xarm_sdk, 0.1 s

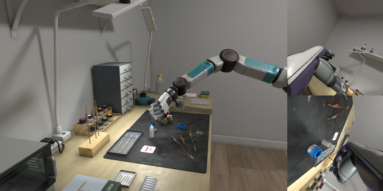R 793 -467 88, 78 -46 -43, 42 89 -20, 0, tips 17 41 102, 20 51 102, 7 33 70, -8 29 64, -17 31 57. L 562 70 352, 50 -86 -11, -81 -41 -41, 93, tips 15 10 122, 21 -103 119, 4 -105 123, -13 -106 119, -28 -101 98. Camera 1251 388 440, -44 -86 -25, -89 46 -3
right.set_servo_cartesian([793.4, -466.5, 88.1, -154.8, 61.9, 177.3])
right.set_gripper_position(0)
right.move_thumb(17.4, 41.2, 102.4)
right.move_index(20.4, 51.2, 102.1)
right.move_middle(6.8, 32.8, 70.1)
right.move_ring(-7.6, 28.9, 63.8)
right.move_little(-17.3, 30.6, 56.7)
left.set_servo_cartesian([562.2, 70.4, 352.3, -105.1, -64.6, -136.3])
left.set_gripper_position(850)
left.move_thumb(15.0, 9.7, 122.0)
left.move_index(21.3, -103.4, 119.1)
left.move_middle(4.0, -104.9, 122.9)
left.move_ring(-12.6, -105.6, 119.4)
left.move_little(-28.4, -101.5, 98.4)

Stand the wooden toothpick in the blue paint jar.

right.set_servo_cartesian([797.8, -469.6, 85.7, -150.9, 61.4, 184.2])
right.move_thumb(18.6, 47.6, 99.2)
right.move_index(21.4, 44.9, 96.9)
right.move_middle(6.8, 32.9, 70.1)
right.move_ring(-7.9, 28.7, 63.2)
right.move_little(-16.5, 30.9, 58.2)
left.set_servo_cartesian([562.5, 69.9, 352.2, -105.0, -64.6, -136.4])
